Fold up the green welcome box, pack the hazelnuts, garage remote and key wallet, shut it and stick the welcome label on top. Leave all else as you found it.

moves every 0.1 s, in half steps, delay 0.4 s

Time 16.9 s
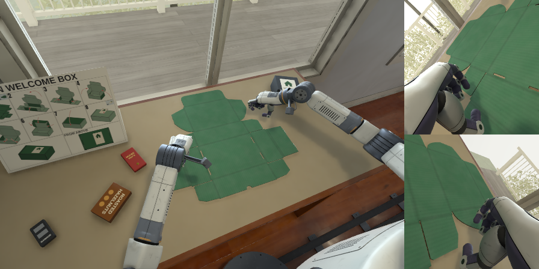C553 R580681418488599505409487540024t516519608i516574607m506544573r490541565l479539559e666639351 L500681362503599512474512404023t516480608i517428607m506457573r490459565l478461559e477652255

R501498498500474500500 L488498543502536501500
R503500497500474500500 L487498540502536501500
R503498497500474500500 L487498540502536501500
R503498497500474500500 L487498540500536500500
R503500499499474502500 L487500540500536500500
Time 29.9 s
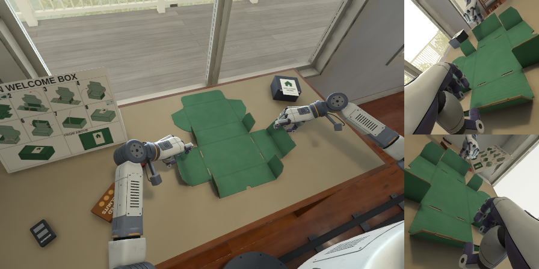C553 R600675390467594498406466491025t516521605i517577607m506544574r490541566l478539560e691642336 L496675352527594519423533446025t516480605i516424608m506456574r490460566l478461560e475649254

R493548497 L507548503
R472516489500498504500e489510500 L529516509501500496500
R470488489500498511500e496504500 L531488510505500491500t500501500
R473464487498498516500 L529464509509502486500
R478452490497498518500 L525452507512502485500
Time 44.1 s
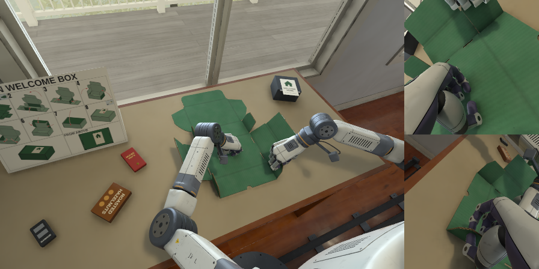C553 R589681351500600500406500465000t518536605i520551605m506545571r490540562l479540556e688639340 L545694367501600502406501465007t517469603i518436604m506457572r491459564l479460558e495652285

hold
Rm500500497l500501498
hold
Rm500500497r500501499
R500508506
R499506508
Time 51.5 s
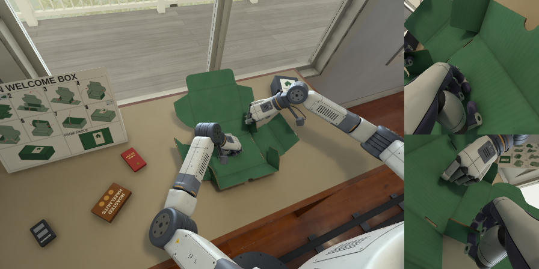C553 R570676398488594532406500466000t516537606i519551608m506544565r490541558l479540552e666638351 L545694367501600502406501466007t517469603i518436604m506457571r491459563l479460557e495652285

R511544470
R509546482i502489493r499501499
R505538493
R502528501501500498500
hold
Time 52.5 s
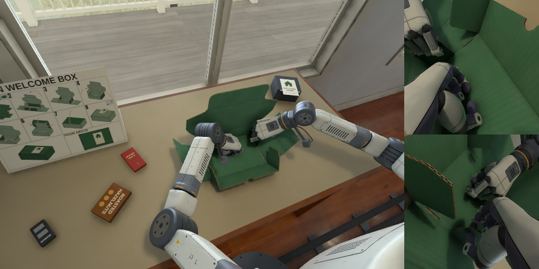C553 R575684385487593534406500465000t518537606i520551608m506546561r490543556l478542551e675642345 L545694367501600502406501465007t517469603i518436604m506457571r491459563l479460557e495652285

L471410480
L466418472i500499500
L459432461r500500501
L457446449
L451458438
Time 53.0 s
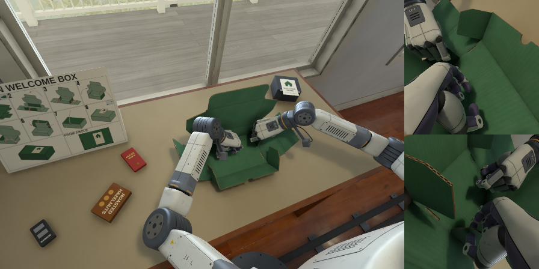C553 R574684385487593533406500465000t518537606i520551608m506546561r490543556l478542551e675642345 L541681364500600501406500466013t517473606i517433608m506457573r490459565l479461559e490648284

L449468431
L456484436
L468500449
L482520469
L494528487
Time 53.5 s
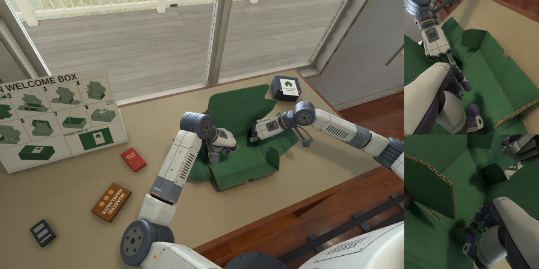C553 R574684385487593533406500465000t518537606i520551608m506546561r490543556l478542551e675642345 L530667350499600501406500466014t517474606i517432608m506457574r490459566l479460559e479644273

L499524497
hold
hold
hold
hold
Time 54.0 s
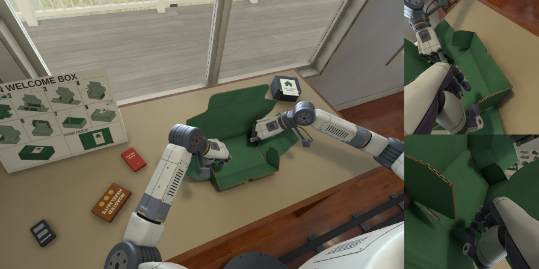C553 R574684385487593533406500465000t518537606i520551608m506546561r490543556l478542551e675642345 L526670342500600500406500466014t517474606i517432608m506457574r490459566l479460559e475645264

hold
L499504508
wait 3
L499518504t500497500i500503500
L499532504t500495500i500505500
L499532504
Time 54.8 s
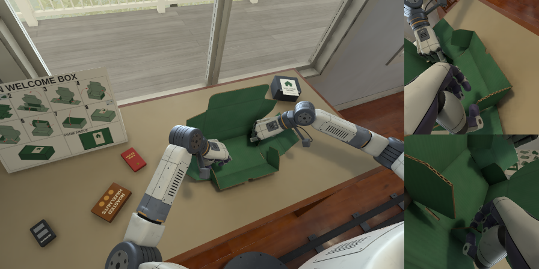C553 R574684385487593533406500465000t518537606i520551608m506546561r490543556l478542551e675642345 L526670342500600500406500466014t517474606i517432608m506457574r490459566l479460559e475645265

L499518504i501505500
L499510502i501505500
L499508502t501499500i501505500
L499508504t500498500i500505500
L499506504t500497500i500505500
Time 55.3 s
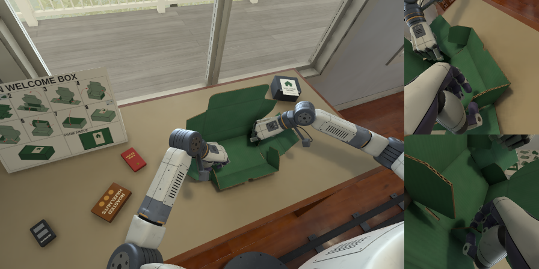C553 R574684385487593533406500465000t518537606i520551608m506546561r490543556l478542551e675642345 L526675342500600500406500466007t517469606i518437608m506457574r490459566l479460559e476647264

Lt500496500i500505500
L499504504t500496500i500505500
L499504504t500496500i500505500
hold
Lt500501500i500501500
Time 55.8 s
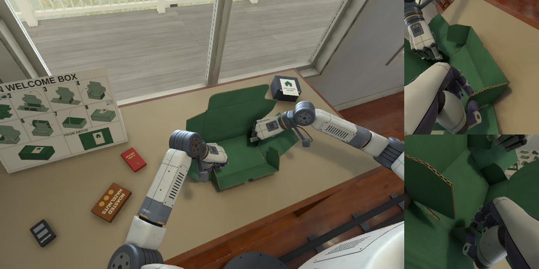C553 R574684385487593533406500465000t518537606i520551608m506546561r490543556l478542551e675642345 L526676342500600500406500466000t517466606i519445608m506457574r490459566l479460559e476647263

Lt501498498i501503497m500499499
Lt501494496i501506495m500500497r500500497l500500497
L496504511501500498500t501491495i502508494l501500497
L491508529503500493500t501492496m500500497r500500497
L485512544505500487500t501491496i502508496m500500497r500500497l501499498
Rt502511495i502490493 L482518547505500482500m500500497l500500498
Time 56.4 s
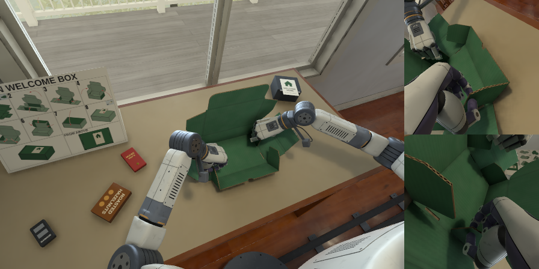C553 R574684385487593533406500465000t518537606i520551608m506546561r490543556l478542551e675642345 L526676342500600500406500466000t518464606i519448608m506457574r490459566l479460559e476647263

L483522545506500479500m500500497r500500497l500500498
L484528543509500476500i502508495m500500497r500499497l500500498
L486532537510500474500
L488536532510500474500m500500497r500499497l500499498
L491538522507500481500
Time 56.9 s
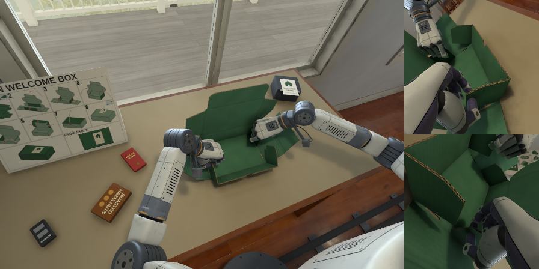C553 R574684385487593533406500465000t518537606i519551608m506546561r490543556l478542551e675642345 L524678349509600503407510466000t518463606i519449607m507457569r490459561l479460555e479649266

L495538513504500491500
L498534506m500499497r500499499l500499499
L503528499
L501528498
hold
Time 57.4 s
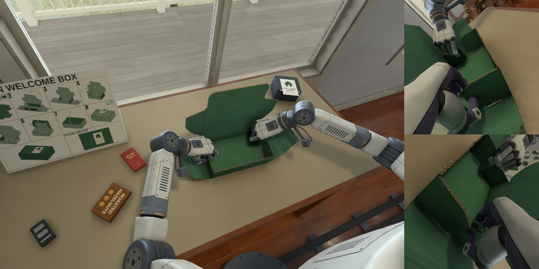C553 R574684385487593533406500465000t518537606i519551608m506546561r490543556l478542551e675642345 L521684357528595511410530467000t520463606i519449607m507456565r490458557l478459552e483653268

hold
R502516505t501505498i501495497
Rt500499500i500499500m500500501
R502512505t500498500i500502500
R502508505t500495500i499504500
R502504505t499489500i498515500m500500502r500499502l500499501
R502502505t499486501i498519500m500498508r501497503l500499503
R500502506t499492501i498515500m500497511r500498506
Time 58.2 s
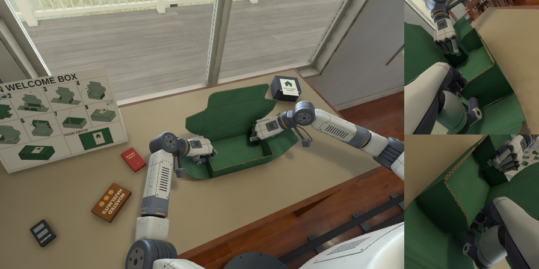C553 R574684385487593533406500465000t518536606i519551608m506546561r490543556l478542551e675642345 L522685358528595512410530468000t520463605i519449607m506454563r490457556l478458551e483653268

R500498506i499507500m500498513r500499504l501499506
R501476503t500501500i500501500m500500509r500500503l501500503
R503450499m499500509r500501504l500500503
R505432498496502500500m499501506l500500502e511468515
R510430495492502503500m500500501 L499526497e499502497
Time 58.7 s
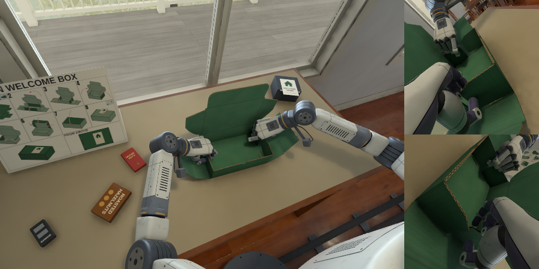C553 R575683385488594533406500465019t517523607i517570608m507543567r490540560l478541554e675642346 L522685358528595512410530468000t520463605i519449607m506454563r490457556l478458551e483653268

R522442500486504508500r500500502
R531450503481506510500
R542462508475508514500m500500498r500499501l501499501
R546468509470508516500
R550472510469510518500
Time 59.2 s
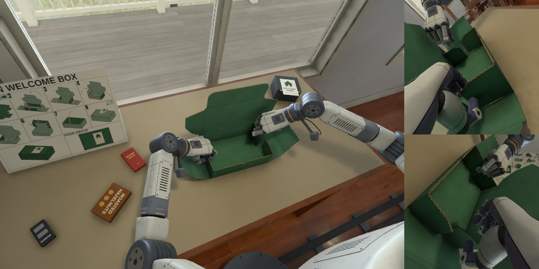C553 R577669383487594530406497466018t517524607i517570608m506544577r490541565l478540558e679636348 L522685358528595512410530468000t520463605i519449607m506454563r490457555l478458551e483653268

R550472510470510516500
R548474510471510515500
R541476509473508515500
R531484508480506512500
R519490507486504508500
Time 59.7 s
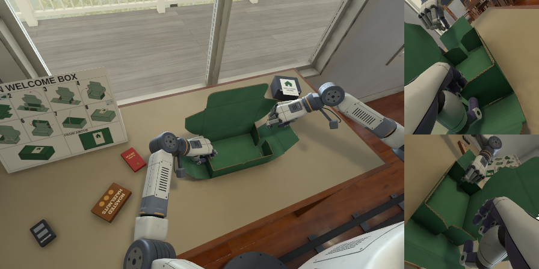C553 R587660384475596511405479476018t517524606i517570608m506544574r490540566l479539559e688634343 L522685358528595512410530468000t520463605i519449607m506454563r490457555l478458551e483653267

R507496505
hold
hold
hold
Rt500498504i499504506m500500504
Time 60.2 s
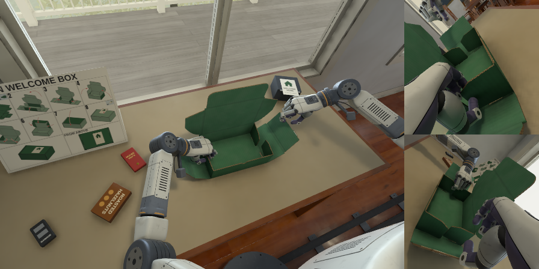C553 R596654384466594496407466486018t517524606i517570608m506544574r490540566l479539559e693633340 L522685358528595512410530468000t520463605i519449607m506454563r490457555l478458551e483653267

Rt501489513i500515514m499505522
Rt501476517i501527516m499528544
Rt499470513i504528510m500554545
Rt500474504i506520502m501552528
Rt498486499i506508499m502538508
Ri504503499m501518500
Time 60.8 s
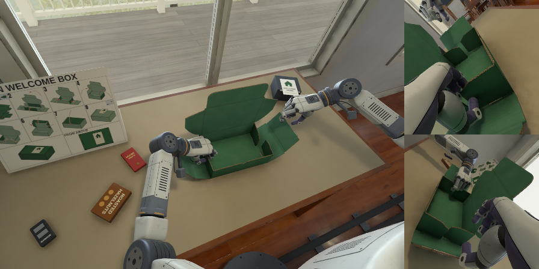C553 R596654384466594496407466486038t518514619i516586622m505548597r490540566l479539559e693633340 L521685358528595512410530468000t520463605i519449607m506454563r490457555l478458551e483653267

Ri502501500
R500504504t499510502i501493502m500493500
R509506505499500504500t499517501i500483501m500488500
R520508510499502508500i500485501m500488500
R539512515497502514500t500511500i500489500m500488500
